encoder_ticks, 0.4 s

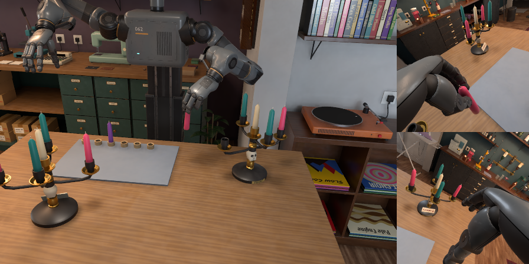R joints 47 119 -44 139 74 -41 66, 522 -299 1254, 15 13 -98, 99 -8 14, 96, tips 17 -13 122, 29 106 123, 6 107 125, -18 107 121. L joints 6 54 -1 129 73 -73 22, 496 215 1123, -14 -35 -93, -92 39 -1, 10, tips 17 -32 123, 25 -60 124, 6 -57 125, -14 -43 56. Torso joints 794. Camera 1568 350 1557, -89 -8 -44, -11 99 3
2582,3397,1545,3627,2890,1581,2796,96,17,-13,122,29,106,123,6,107,125,-18,107,121,2113,2665,2036,3510,2874,1212,2297,10,17,-32,123,25,-60,124,6,-57,125,-14,-43,56,794

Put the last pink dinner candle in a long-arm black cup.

2582,3397,1545,3626,2890,1580,2796,96,17,-13,122,29,106,124,6,107,125,-18,107,121,2154,2703,2124,3366,2961,1175,2220,0,18,-44,120,25,-54,122,6,-50,121,-13,-43,57,794
